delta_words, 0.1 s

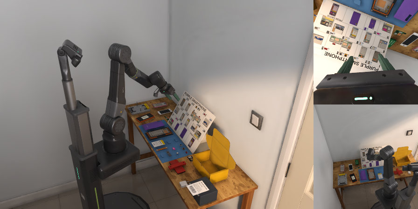R 112 911 1708, 55 81 18, -64 27 72, 76. Base. Camera 1195, -1 49 87, 100 1 0

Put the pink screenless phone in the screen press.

R left 16 down 16 away 51 tipnear 12 ccw 15 tipright 3
